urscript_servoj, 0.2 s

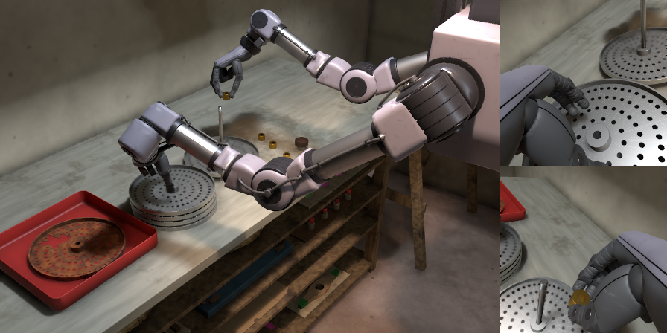R joints 57 -12 61 21 -86 -10, 700 -49 197, -14 29 -95, 88 48 2, 13, tips 15 32 124, 22 61 125, 5 60 125, -12 43 56, -28 40 51. L joints 45 12 64 45 -88 -30, 654 260 89, -15 -25 -96, -81 58 -3, 68, tips 15 -5 124, 24 -89 125, 5 -88 125, -11 -40 66, -27 -38 59. Torso joints 459. Base. Camera -219 1122 866, 50 -69 -52, -82 -58 -1
servoj([0.9918, -0.2098, 1.0639, 0.3591, -1.5057, -0.1677]) # right
rq_move(220) # right
set_thumb([0.015, 0.032, 0.124]) # right
set_index([0.022, 0.061, 0.125]) # right
set_middle([0.005, 0.060, 0.125]) # right
set_ring([-0.012, 0.043, 0.056]) # right
set_little([-0.028, 0.040, 0.051]) # right
servoj([0.7915, 0.2127, 1.1168, 0.7859, -1.5285, -0.5274]) # left
rq_move(74) # left
set_thumb([0.015, -0.005, 0.124]) # left
set_index([0.024, -0.089, 0.125]) # left
set_middle([0.005, -0.088, 0.125]) # left
set_ring([-0.011, -0.040, 0.066]) # left
set_little([-0.027, -0.038, 0.059]) # left
set_torso([0.459])
set_base([0.000, 0.000, 0.0000])

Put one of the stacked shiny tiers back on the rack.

servoj([1.0374, -0.2598, 1.0306, 0.3650, -1.5484, -0.1942]) # right
rq_move(254) # right
set_thumb([0.017, 0.049, 0.118]) # right
set_index([0.021, 0.050, 0.121]) # right
set_middle([0.005, 0.052, 0.121]) # right
set_little([-0.027, 0.040, 0.051]) # right
servoj([0.7897, 0.2131, 1.1193, 0.7866, -1.5290, -0.5264]) # left
rq_move(73) # left
set_thumb([0.015, -0.006, 0.124]) # left
set_middle([0.005, -0.089, 0.125]) # left
set_ring([-0.012, -0.040, 0.066]) # left
set_little([-0.028, -0.038, 0.059]) # left
set_base([0.000, 0.000, -0.0002])
